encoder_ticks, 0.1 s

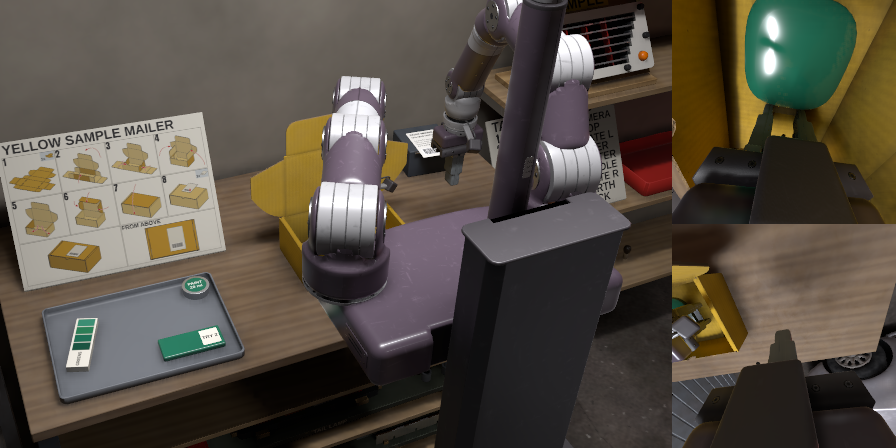R joints 9 27 44 79 1 30 -9, 456 -254 1011, 0 1 -100, -2 -100 -1, 0. L joints -29 78 5 67 0 29 119, 483 -42 865, 0 0 -100, 100 1 0, 31. Torso joints 868. Base. Camera -860 650 2050, 72 -35 -60, -41 -91 3
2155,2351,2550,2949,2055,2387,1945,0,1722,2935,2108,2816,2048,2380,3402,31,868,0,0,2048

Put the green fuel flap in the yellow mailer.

2155,2351,2549,2949,2055,2387,1945,0,1721,2932,2110,2820,2047,2378,3403,29,868,0,0,2048
